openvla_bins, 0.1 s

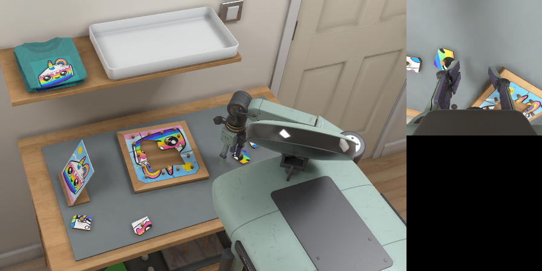R 92 72 1898, -10 70 71, -65 50 -58, 60. Base. Camera 1463, 9 -70 -71

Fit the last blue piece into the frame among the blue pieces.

149 130 129 128 128 128 128 128 128 128
